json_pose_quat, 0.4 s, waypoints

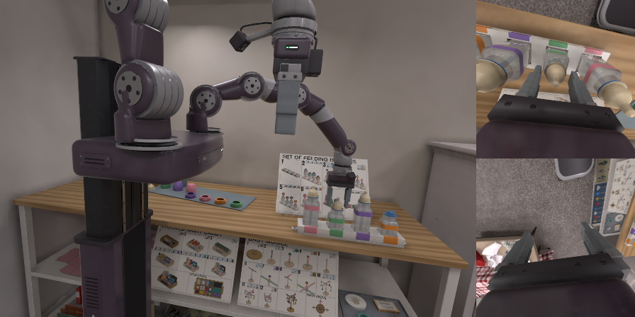R 331 -247 440, 0 0 -100, 0 100 0, 94. L 559 338 127, 0 0 -100, -100 3 0, 54. Base. Camera 328 -677 455, -16 97 -17, 98 17 5
{"right": {"position": [0.331, -0.247, 0.440], "rotation": [0.001, 0.000, -1.000, 0.000], "gripper": 0.094}, "left": {"position": [0.559, 0.338, 0.127], "rotation": [0.001, 0.698, -0.716, -0.002], "gripper": 0.054}, "base": [0.000, 0.000, 0.000]}

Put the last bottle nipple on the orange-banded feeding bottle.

{"left": {"position": [0.560, 0.339, 0.143], "gripper": 0.056}}
